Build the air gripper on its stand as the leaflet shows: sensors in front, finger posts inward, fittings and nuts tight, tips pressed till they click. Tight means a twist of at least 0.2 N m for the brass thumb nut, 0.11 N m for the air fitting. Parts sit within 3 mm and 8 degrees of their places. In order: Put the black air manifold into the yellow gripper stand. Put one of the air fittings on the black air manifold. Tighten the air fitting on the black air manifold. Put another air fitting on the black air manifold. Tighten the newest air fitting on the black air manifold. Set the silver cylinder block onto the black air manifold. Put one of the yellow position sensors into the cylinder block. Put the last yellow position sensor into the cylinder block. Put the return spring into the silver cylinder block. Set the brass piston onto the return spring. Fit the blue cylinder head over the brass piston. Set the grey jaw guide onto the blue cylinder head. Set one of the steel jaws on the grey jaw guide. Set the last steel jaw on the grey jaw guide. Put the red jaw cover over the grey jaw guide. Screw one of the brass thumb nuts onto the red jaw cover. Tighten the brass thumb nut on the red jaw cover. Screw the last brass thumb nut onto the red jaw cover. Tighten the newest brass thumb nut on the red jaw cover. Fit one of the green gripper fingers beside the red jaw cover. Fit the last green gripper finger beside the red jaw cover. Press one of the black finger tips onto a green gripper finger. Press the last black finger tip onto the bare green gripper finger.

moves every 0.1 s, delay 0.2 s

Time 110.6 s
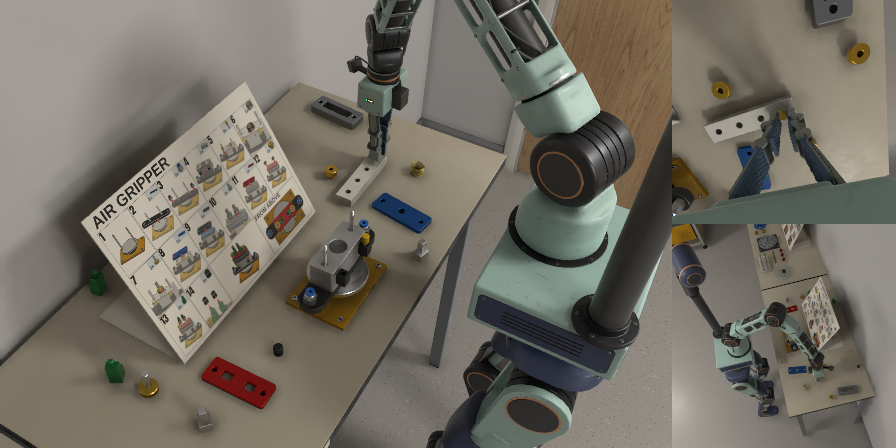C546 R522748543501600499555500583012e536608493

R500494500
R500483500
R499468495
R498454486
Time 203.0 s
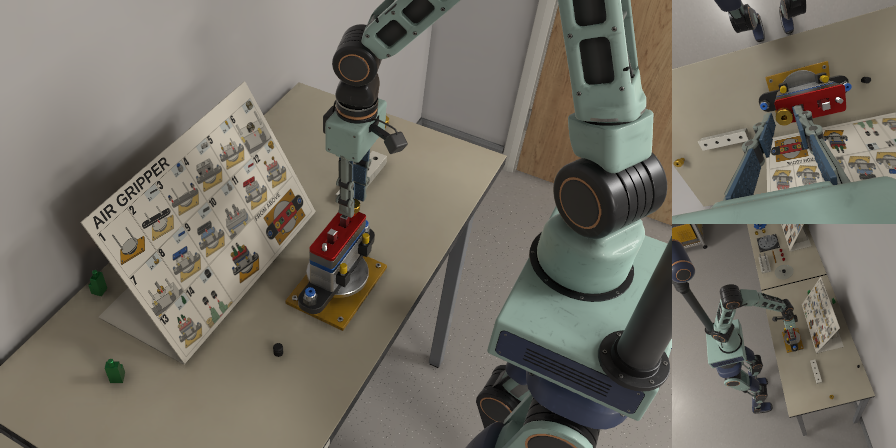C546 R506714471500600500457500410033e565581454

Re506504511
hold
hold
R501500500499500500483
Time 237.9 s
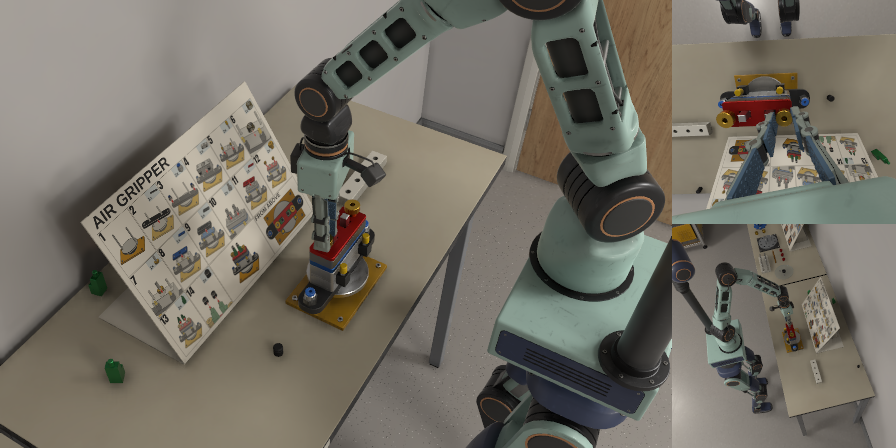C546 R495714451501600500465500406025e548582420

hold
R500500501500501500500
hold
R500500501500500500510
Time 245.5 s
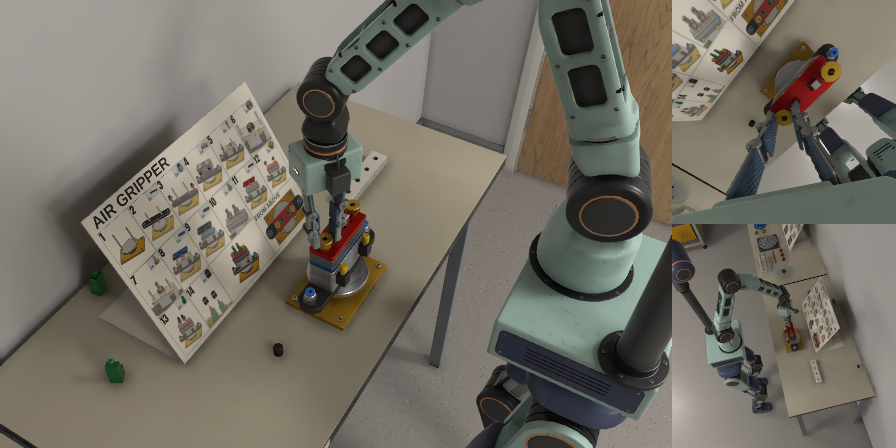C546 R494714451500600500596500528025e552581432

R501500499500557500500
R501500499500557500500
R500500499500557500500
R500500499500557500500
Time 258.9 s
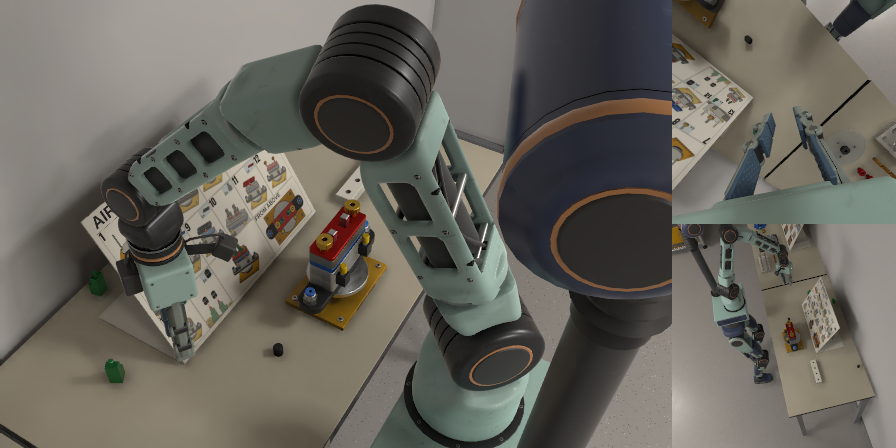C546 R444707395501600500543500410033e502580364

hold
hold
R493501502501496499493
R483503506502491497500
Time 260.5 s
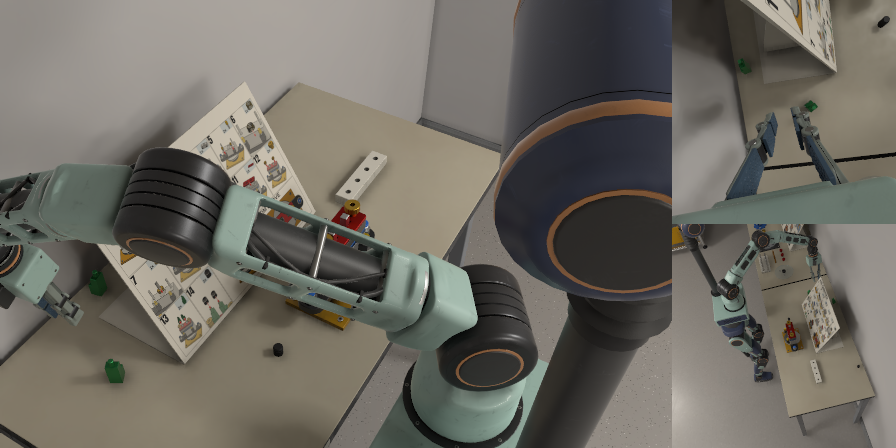C546 R392723419514595527592498461026e457621369

R496521548502496501500
R509516547
R514511540
R514508532
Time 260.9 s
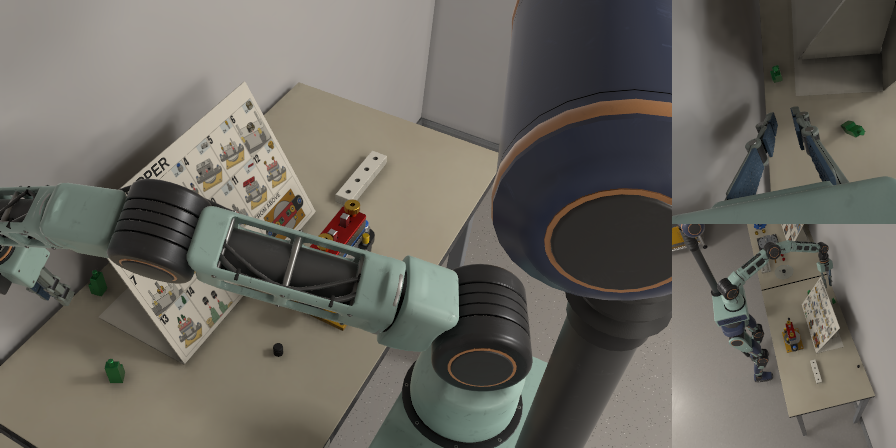C546 R384734438513594531595498468026e451639381

R510506521
R506503513501500501500
R503501506
hold
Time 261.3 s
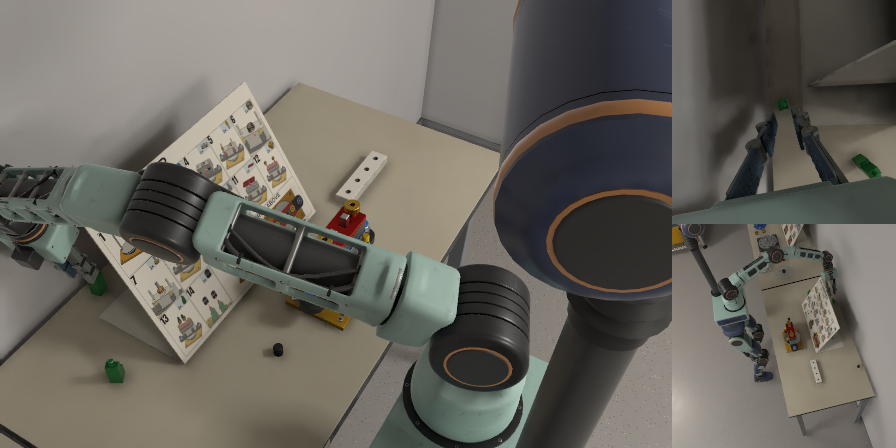C546 R390739452512594532595499468026e452640389

hold
hold
R501504500500499500500
R503508501
R503512503500499500500
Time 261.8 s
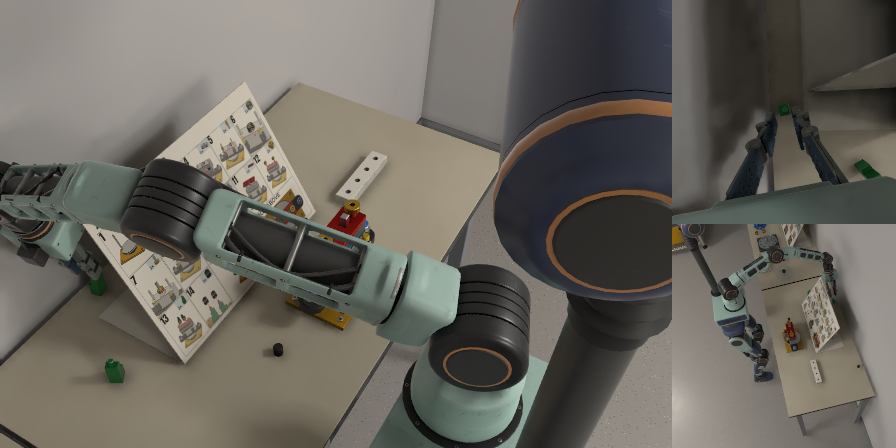C546 R391739453511594532595499468026e452640389

R502513504
R501515505
R501514505
R501511504
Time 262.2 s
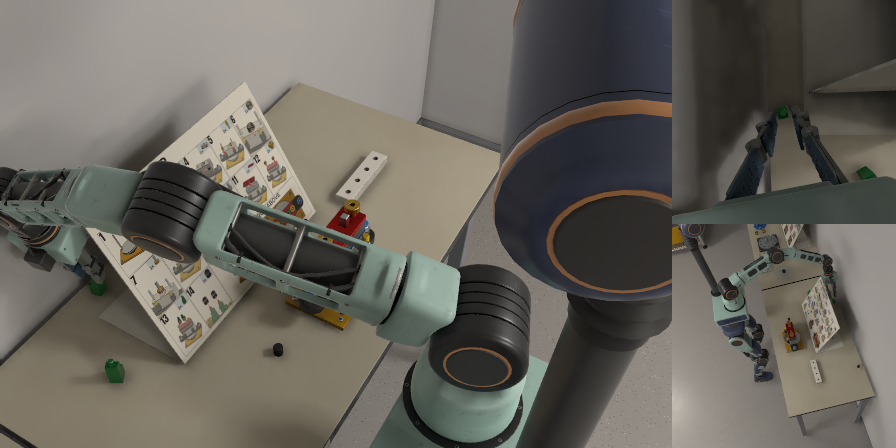C546 R392744455511594533595499469026e452642390

R501507502
R501504501
hold
hold
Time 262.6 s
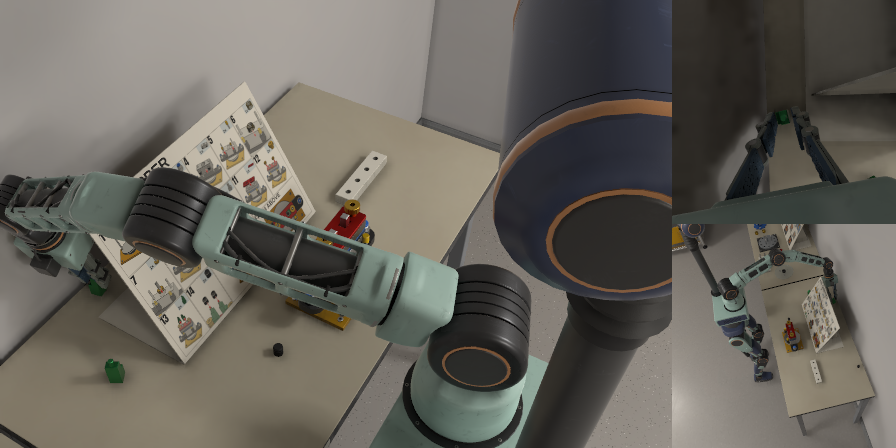C546 R392748456511594532595499470026e452645391

R500500500500500500481
hold
hold
hold
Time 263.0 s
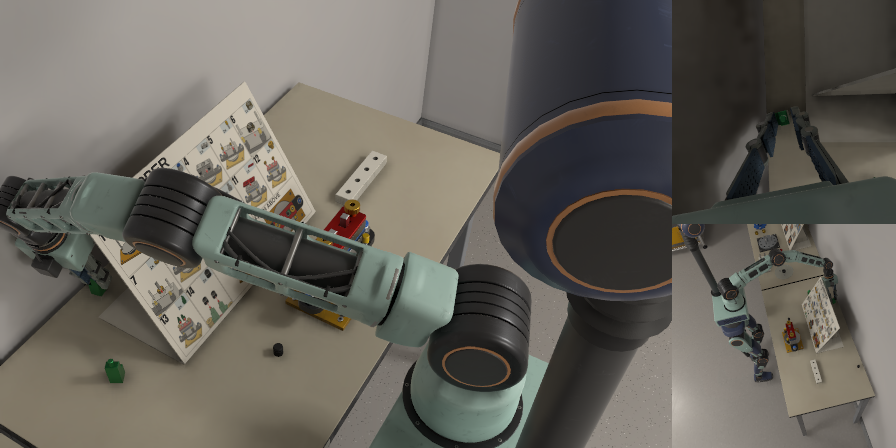C546 R392749456511594532595499470021e452645391

hold
hold
R500498500
R500491500
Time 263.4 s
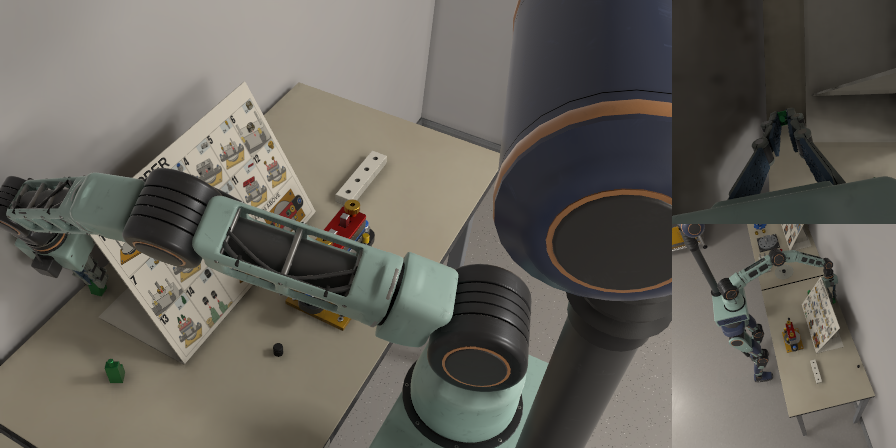C546 R392749456511594532595499470012e452645391

R499484498
R496477490
R491474479
R486473464
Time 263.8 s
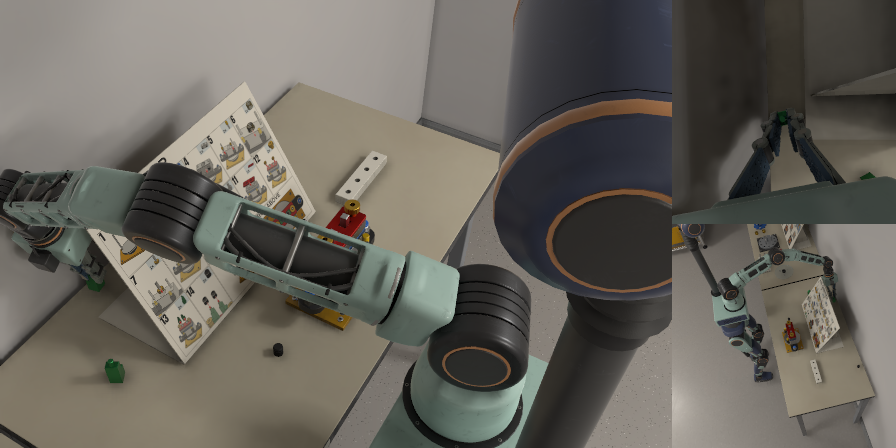C546 R392744455511594532595500470012e452642391

R484474453500499500500
R492474447500497499500
R505473448500494499500
R520471451500491500500
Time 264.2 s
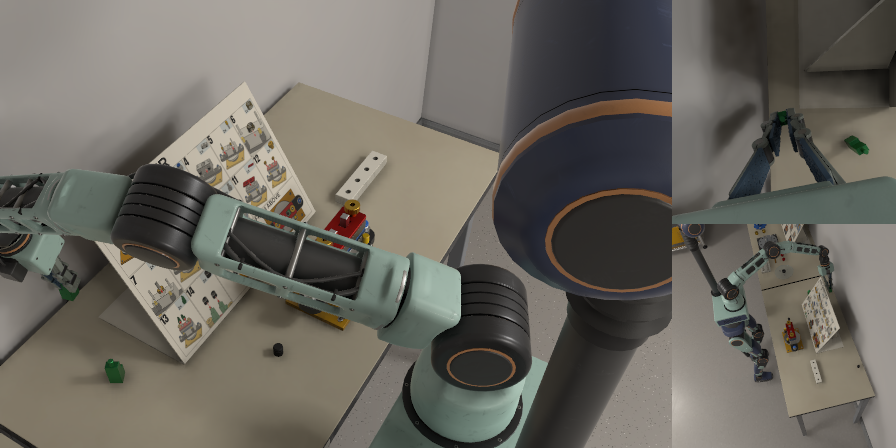C546 R386732439510594533596500471012e452635382

R532471457500488500500
R542472463499486499500
R548473470499485498500
R552474481500483498500
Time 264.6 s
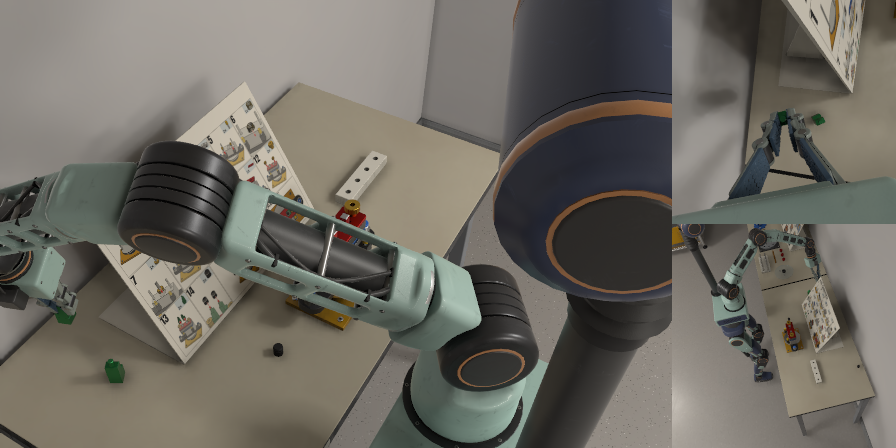C546 R399719417503594534599501489012e466608363

R556477490500481499500
R558480500499480499500
R560481509500479498500
R559484517500479498500
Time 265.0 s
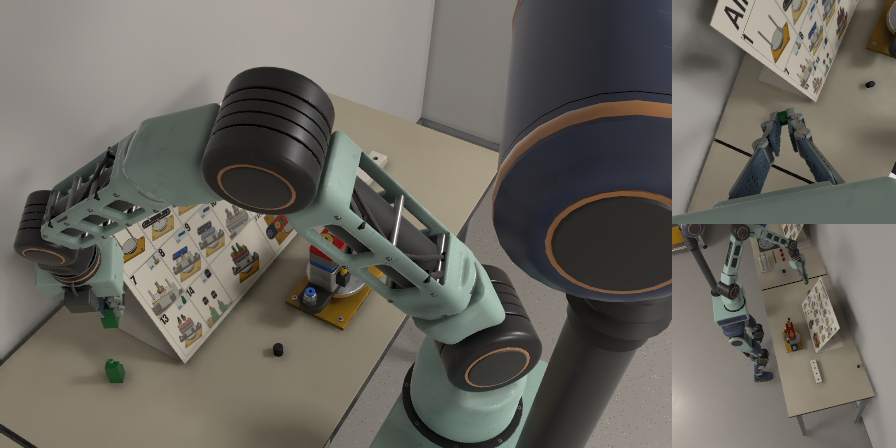C546 R419709411494594534599501514012e483591360

R557487521500480499500
R556489525500481499500
R556490528500481499500
R554492531500482499500
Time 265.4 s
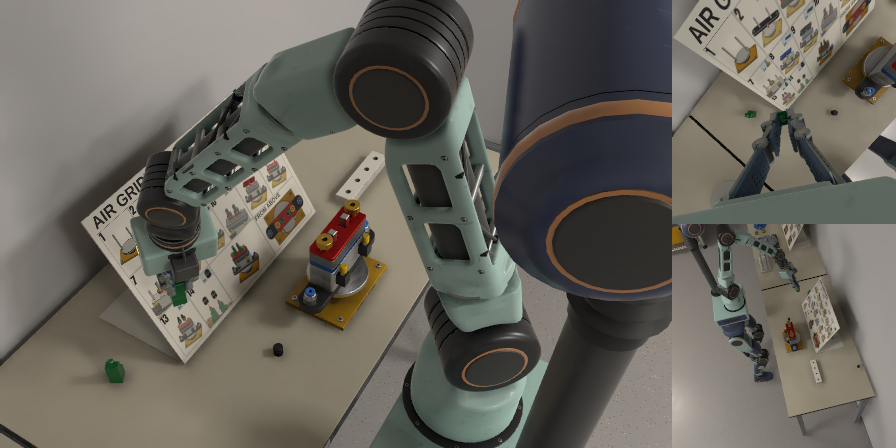C546 R444703418484594531590500544012e509577367

R552494533500483499500
R548496533501485499500
R545497533501486499500
R542499534501487499500
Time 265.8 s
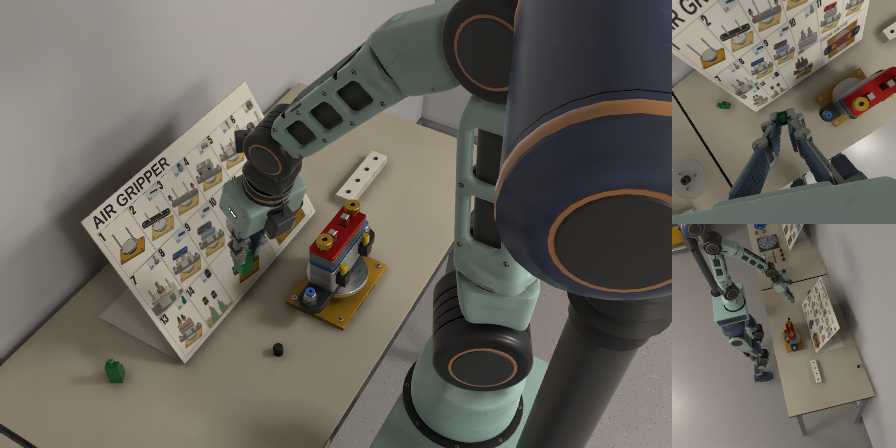C546 R468700431477594525575501566012e531573372

R539501535501488498500
R538502534500489498500
R537503533500489499500
R531506528501490500500
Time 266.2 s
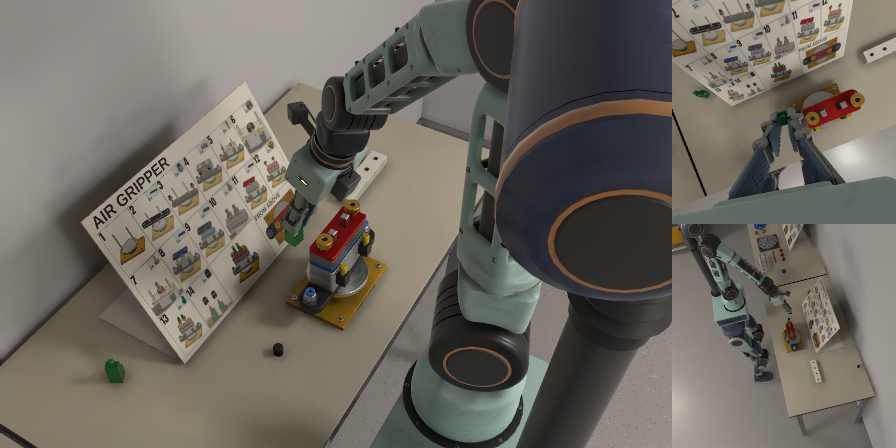C546 R488699447472594519560501580012e533573375

R523510521502493500500e469506517
R513513513501496499500e473506515
R505513505
R502511501
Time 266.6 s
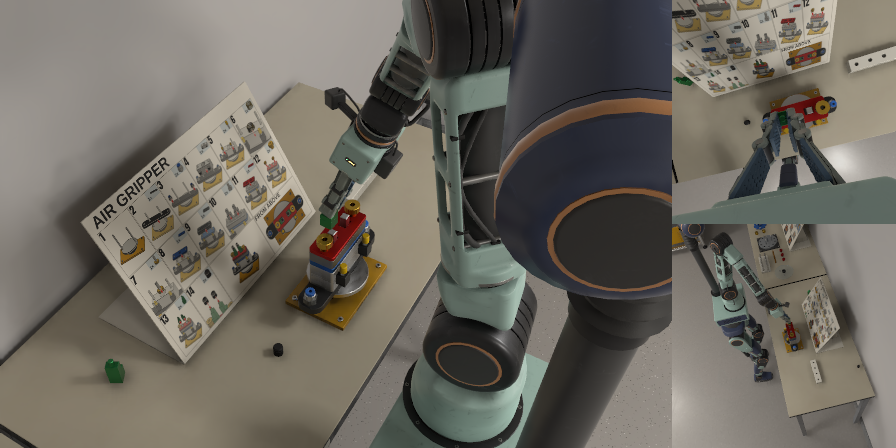C546 R498702456470594517551501586012e524574380

hold
R500501499
R499500499500499500500
R500500500
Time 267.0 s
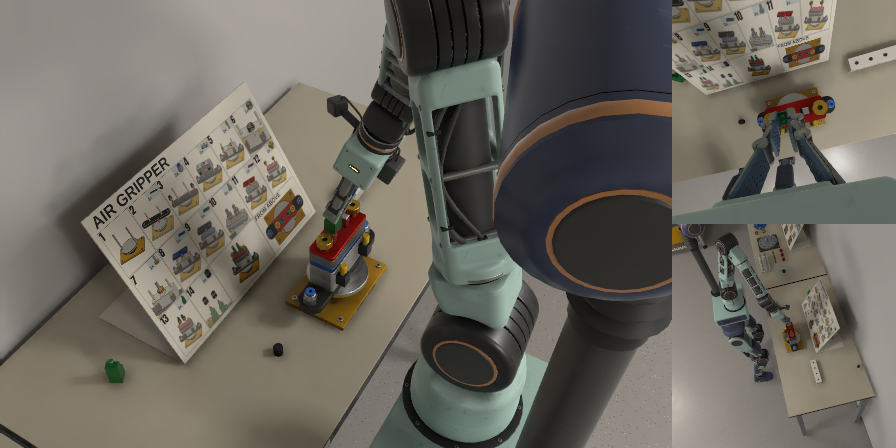C546 R499706457470594517551501586012e518576384

hold
R500500500
R500502500
R500504500
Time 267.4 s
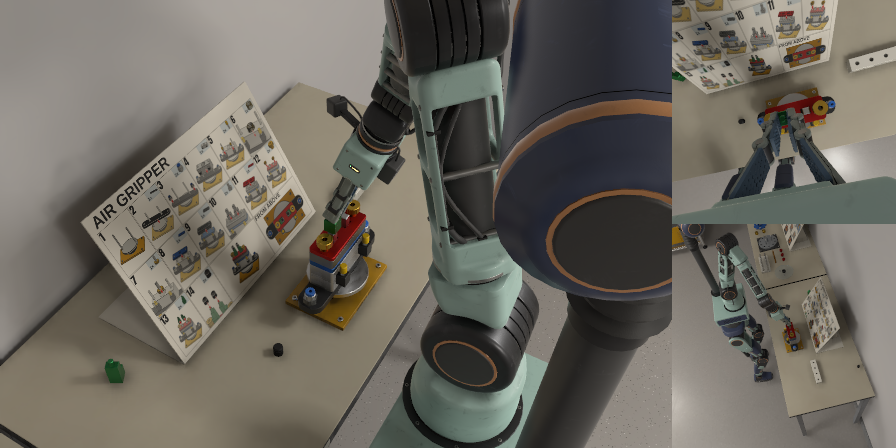C546 R499706457470594516550501587012e518576384

R500504500
R500504500
R500505500
R500505500
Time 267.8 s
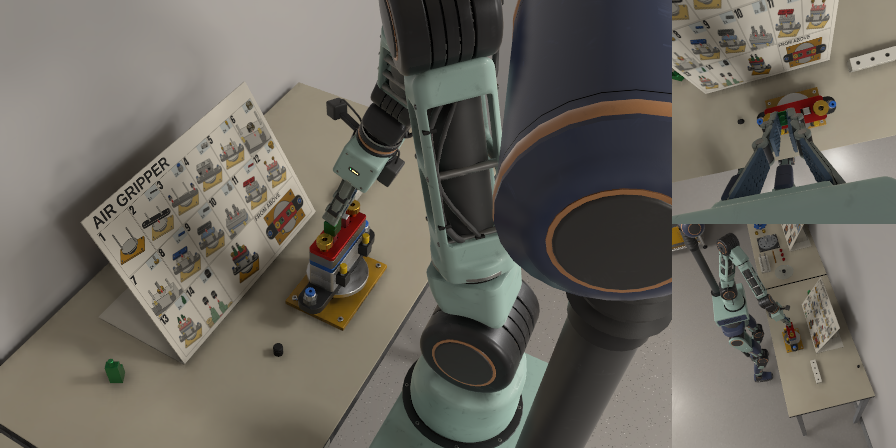C546 R499707457470594516550501587012e517577385

R500505500
R500504500
R501504500
R501505500
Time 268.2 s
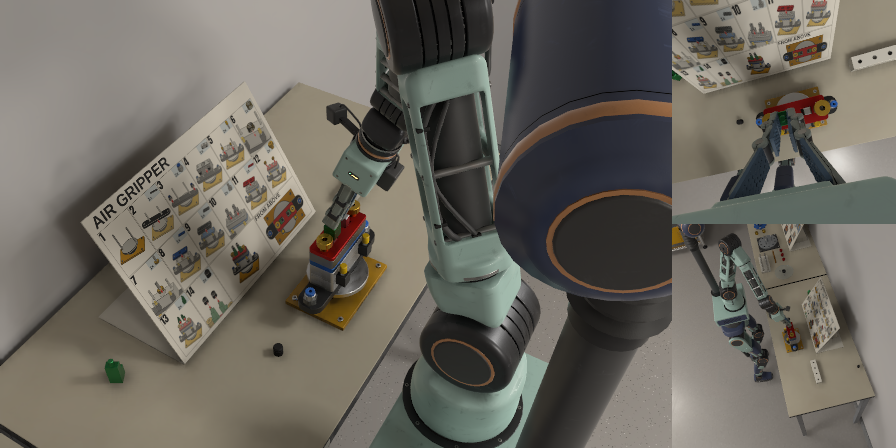C546 R499709457470594516550501587012e516577387

R500505500
R500504500
hold
hold
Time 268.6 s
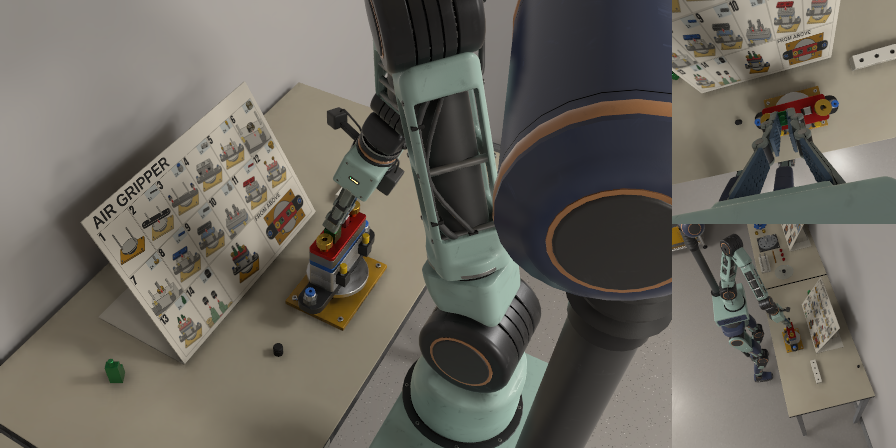C546 R499711457470594516550501587012e514578389

R500501500500500500512
hold
hold
hold
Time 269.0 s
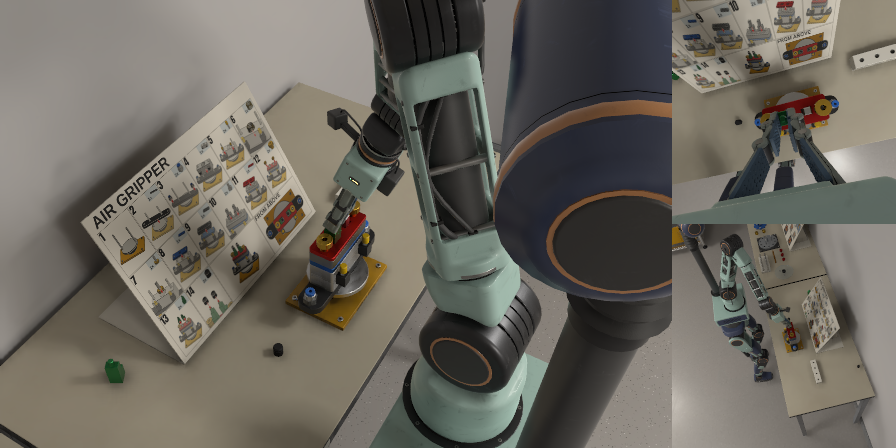C546 R499712456470594516550501587015e514578389

R499496500
R499488500
R499479499
R497472498500501499500
